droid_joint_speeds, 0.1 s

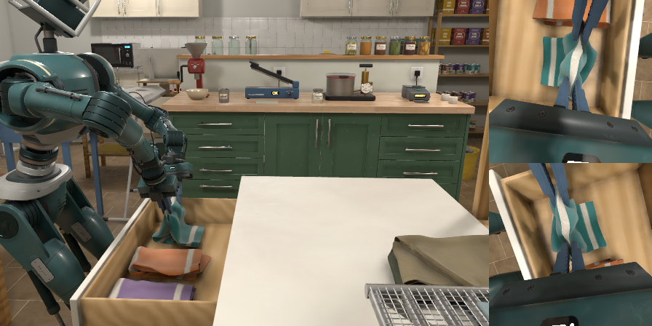R joints 89 32 -127 118 -125 36 16, 361 -49 788, 14 39 -91, 99 -10 11, 6. L joints 44 39 -73 113 58 -64 -31, 370 43 782, 8 -44 -89, -98 11 -14, 8. Torso joints 384. Base. Camera 664 -1319 1312, -5 96 -28, 100 5 0

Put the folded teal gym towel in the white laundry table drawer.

[-0.13, -0.05, -0.04, -0.10, 0.03, -0.05, -0.04, 0.95, -0.08, -0.03, -0.05, -0.11, 0.03, 0.03, -0.04, 0.93, 0.000, 0.000, 0.000, 0.00]
